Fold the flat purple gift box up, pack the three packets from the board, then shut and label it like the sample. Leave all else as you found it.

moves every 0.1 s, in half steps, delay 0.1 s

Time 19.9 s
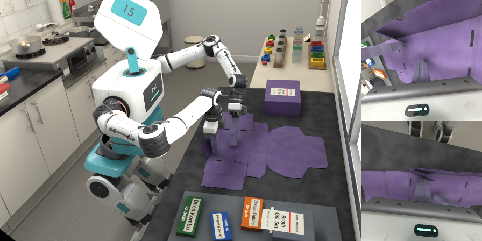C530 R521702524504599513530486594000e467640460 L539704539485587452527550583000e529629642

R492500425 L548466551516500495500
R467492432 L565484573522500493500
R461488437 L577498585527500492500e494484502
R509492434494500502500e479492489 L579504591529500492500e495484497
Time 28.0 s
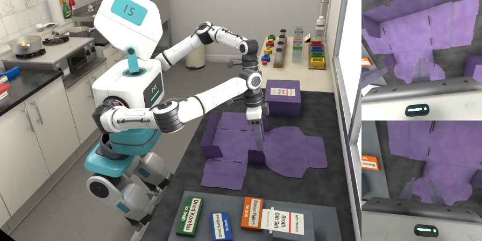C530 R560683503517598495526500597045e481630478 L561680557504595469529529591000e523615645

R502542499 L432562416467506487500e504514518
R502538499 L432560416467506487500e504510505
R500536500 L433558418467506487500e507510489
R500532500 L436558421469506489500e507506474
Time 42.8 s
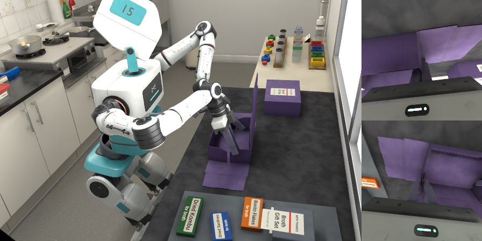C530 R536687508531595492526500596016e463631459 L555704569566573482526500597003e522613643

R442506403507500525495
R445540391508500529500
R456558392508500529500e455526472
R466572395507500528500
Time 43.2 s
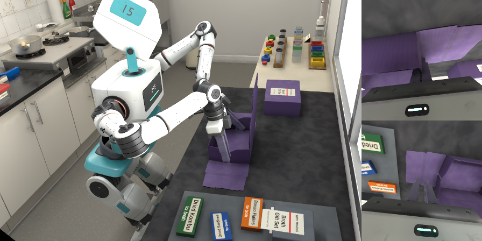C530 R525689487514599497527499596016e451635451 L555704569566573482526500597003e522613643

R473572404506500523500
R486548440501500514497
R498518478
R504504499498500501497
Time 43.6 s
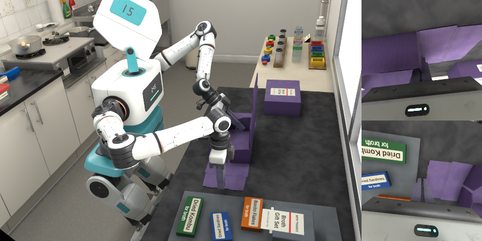C530 R519700471500600500527500596006e448640449 L555704569566573482526500597003e522613643

hold
hold
hold
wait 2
R507504499
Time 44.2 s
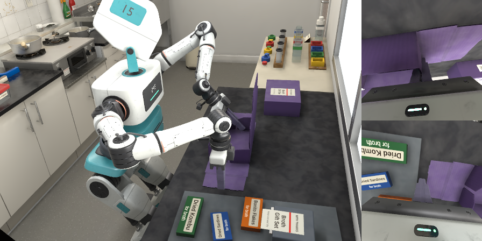C530 R519700471500600500527500596000e448640449 L555704569566573482526500597003e522613643

hold
hold
hold
R507522505
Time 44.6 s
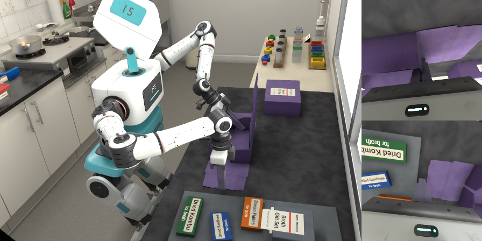C530 R520700471500600500527500596000e449640449 L555704569566573482526500597003e522613643

R509536508500498500500
R508536507
R505524503
R504514502
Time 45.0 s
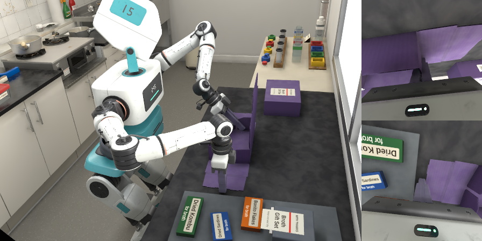C530 R521706473500600500526500597000e450642450 L555704569566573482526500597003e522613643

R504508502
R506506511
R509506518
R509502518
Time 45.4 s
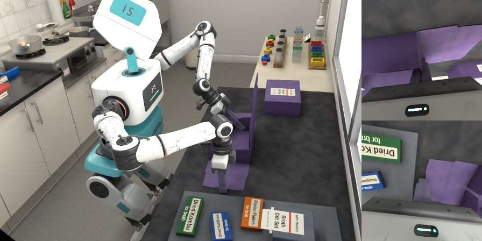C530 R521706474500600499526501596000e451642450 L555704569566573482526500597003e522613643

R508496517
R508486517
R509478518
R510472523
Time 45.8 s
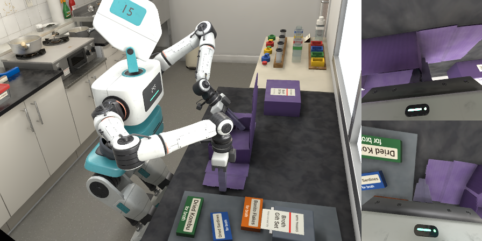C530 R521704474500600498527502596000e451641450 L555704569566573482526500597003e522613643

R511468524
R512462531
R515462539
R518466549e522478516
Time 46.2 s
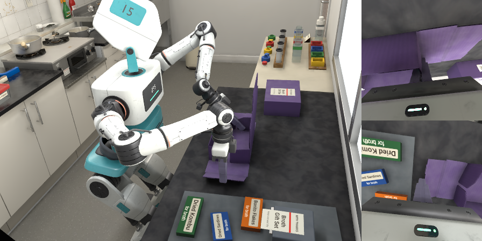C530 R522695478500600498527502596000e454637452 L555704569566573482526500597003e522613643

R516474546e518480514
R503490500513498497500e484500492
R490502452522500493540e440520468
R494498459529504472540
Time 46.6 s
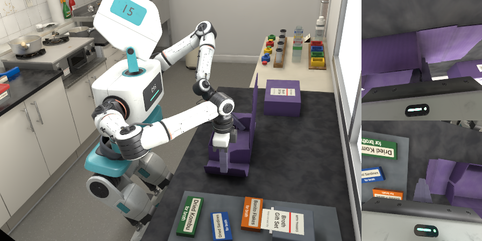C530 R523691480502600503526496596000e454635453 L555704569566573482526500597003e522613643

R503490498529506457540
R505492509518504468540
R505498503507500489520
R507502502502500499500
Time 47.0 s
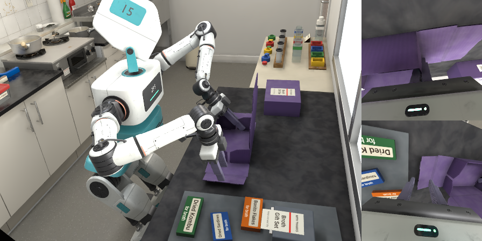C530 R522689478524595519525474593050e436641445 L555704569566573482526500597003e522613643

hold
hold
hold
hold
R503536508514502489500
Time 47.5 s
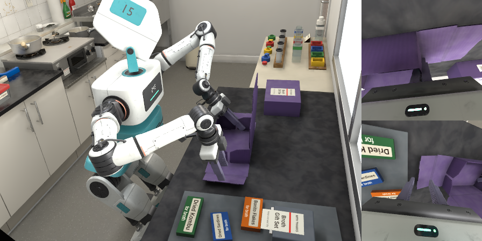C530 R522689478525595519526474593050e435641445 L555704569566573482526500597003e522613643

R505564516524506479500
R506562521522506483500
R510542525514502492480
R509524521
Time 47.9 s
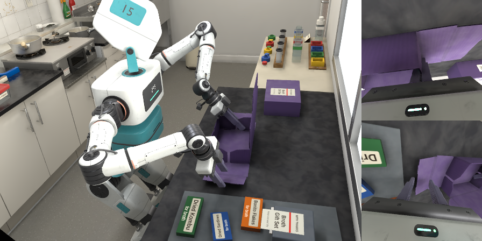C530 R523700483536588532524458588050e427648443 L555704569566573482526500597003e522613643

R507510512501500502462
R506494511500500500500
R507480515503498500466
R508478519506500501500
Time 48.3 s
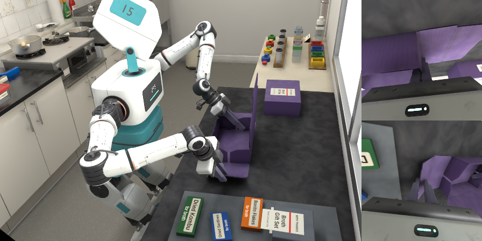C530 R524697487537586534523456587006e428647443 L555704569566573482526500597003e522613643

R506490511506500501500
R504494505497500502500
R505494506488500504500
R505490506488500504500
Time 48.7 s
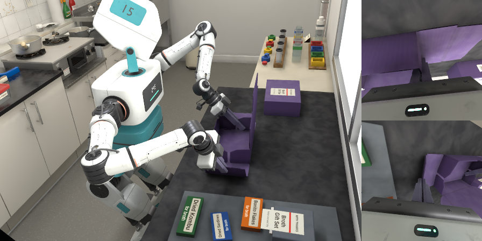C530 R525694489537587533524457587002e430647444 L555704569566573482526500597003e522613643

R505480506488500504500
R505468513484500505500e532470508
R509456524478500507500
R513450536473500508500
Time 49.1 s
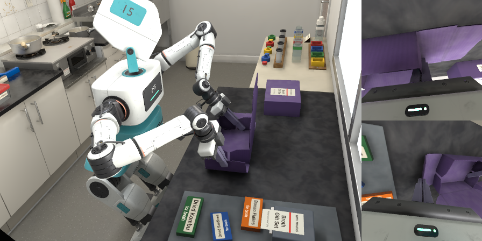C530 R525687492533592521526470592002e437641446 L555704569566573482526500597003e522613643

R516448546472500509500
R521450562473498508500
R522462567472500509500
R522474567475500510500
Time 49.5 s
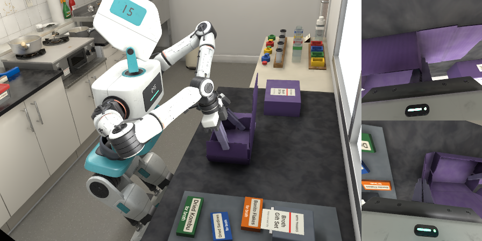C530 R529677503527596499527493596002e456629456 L555704569566573482526500597003e522613643

R520484561481500508500
R514494537491500505500
R506502511501500502516
R496508478512500499500e472510474
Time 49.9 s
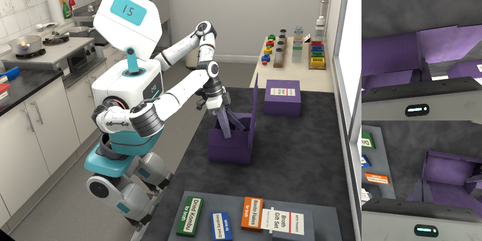C530 R531674511525596489527504596002e465623464 L555704569566573482526501597003e522613643

R489510453518500496500e445522452
R488508439523500494500e425536440
R485502433528498493500e416542441
R473490417523494494500
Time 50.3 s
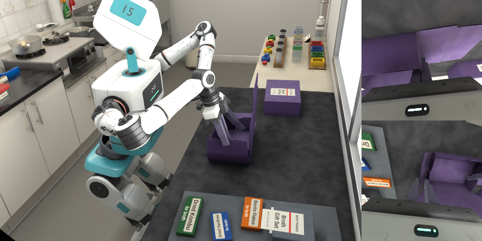C530 R527675500529596505526487596018e451630452 L555704569566573482526500597003e522613643

R464482406516490495512
R471512411515490496500
R482550425515492496515
R494572457515496496500
